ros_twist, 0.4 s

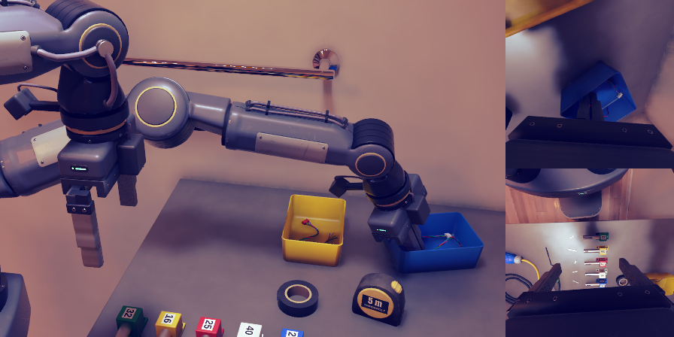R 370 73 232, 0 0 -100, 0 100 0, 110. L 772 349 29, 43 16 -89, 39 85 34, 2. Camera 610 -456 629, -12 86 -50, 99 14 0

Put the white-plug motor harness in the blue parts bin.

right_twist: {linear: {x: 0.000, y: 0.000, z: 0.000}, angular: {x: 0.00, y: 0.00, z: 0.00}}
right_gripper: {position: 0.110}
left_twist: {linear: {x: -0.002, y: -0.001, z: -0.001}, angular: {x: 0.00, y: 0.00, z: 0.00}}
left_gripper: {position: 0.013}
